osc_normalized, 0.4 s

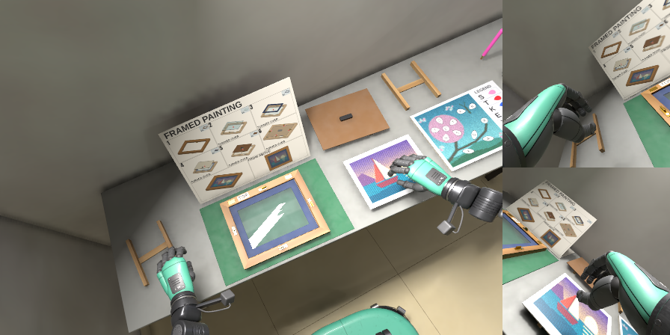R 553 -269 138, 43 20 -88, 83 30 47, 20, tips 15 29 125, 21 64 125, 4 64 126, -13 65 122, -27 67 109. L 578 364 166, 47 4 -88, -88 -8 -47, 20, tips 15 -29 125, 21 -64 125, 4 -64 125, -12 -65 121, -27 -67 109. Base. Camera 365 115 1009, 42 -2 -91, -37 -92 -15

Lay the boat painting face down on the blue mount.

[0.016, -0.429, 0.096, -0.046, 0.008, -0.361, 0.58, 0.000, 0.000, 0.000, 0.000, 0.000, 0.000, 0.000, 0.000, 0.000, 0.000, 0.000, 0.000, 0.000, 0.000, 0.000, 0.000, 0.000, 0.000, 0.000, 0.000, 0.000, 0.58, 0.000, 0.000, 0.000, 0.000, 0.000, 0.000, 0.000, 0.000, 0.000, 0.000, 0.000, 0.000, 0.000, 0.000, 0.000, 0.000, 0.000, 0.000]
